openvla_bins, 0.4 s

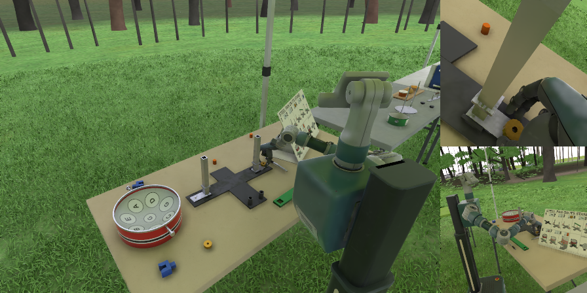R 219 86 1368, -11 91 40, -70 -36 62, 32, tips 18 24 124, 24 71 125, 6 71 125, -10 40 66, -21 39 59. Base. Camera 822, -1 -85 -52

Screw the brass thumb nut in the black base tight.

131 127 132 126 59 85 90 127 128 128 128 128 128 128 128 128 128 128 128 128 128 128 128 128 128
